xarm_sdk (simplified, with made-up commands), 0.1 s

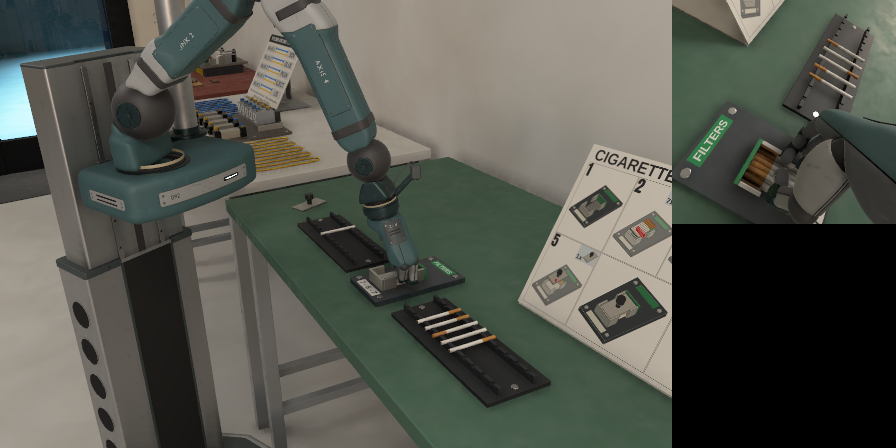R 473 227 30, -32 44 -84, 75 -43 -50, 2, tips 17 34 105, 18 58 108, 6 44 68. Base. Camera 1107 -672 590, -61 69 -38, 76 64 -6
arm.set_servo_cartesian([473.2, 226.7, 30.2, -149.1, -11.0, 53.5])
arm.set_gripper_position(16)
arm.move_thumb(17.4, 34.0, 105.5)
arm.move_index(18.4, 57.7, 107.5)
arm.move_middle(6.3, 44.0, 68.4)
base.move(0.0, 0.0, 0.0)

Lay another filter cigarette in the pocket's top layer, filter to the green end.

arm.set_servo_cartesian([476.3, 225.1, 41.3, -149.2, -11.2, 53.2])
arm.set_gripper_position(29)
arm.move_thumb(17.4, 33.2, 105.4)
arm.move_index(18.4, 60.7, 107.5)
arm.move_middle(6.3, 44.0, 70.4)
